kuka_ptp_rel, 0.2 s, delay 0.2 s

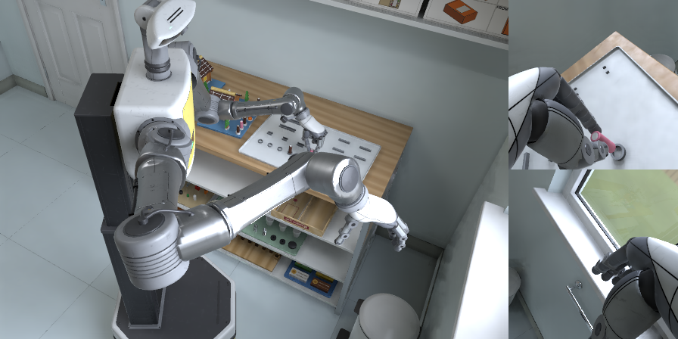R joints 78 108 -66 128 86 -61 46, 543 -444 495, 0 0 -100, 100 0 0, 104, tips 9 -10 133, 25 112 135, 7 113 135, -11 113 131. L joints 6 29 -6 108 42 -69 -15, 576 333 68, 4 -3 -100, -85 52 -5, 2, tips 16 -37 134, 17 -62 136, 7 -48 72, -11 -44 63. Torso joints 842. Base. Camera 251 -1039 1265, 5 72 -69, 100 -3 4

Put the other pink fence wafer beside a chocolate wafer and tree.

R: PTP_REL {A1 0.06, A2 0.08, A3 0.06, A4 0.07, A5 0.08, A6 -0.06, A7 0.00}
L: PTP_REL {A1 -2.43, A2 0.91, A3 2.78, A4 4.44, A5 0.35, A6 -2.49, A7 1.60}
L: GRIP(0.4)
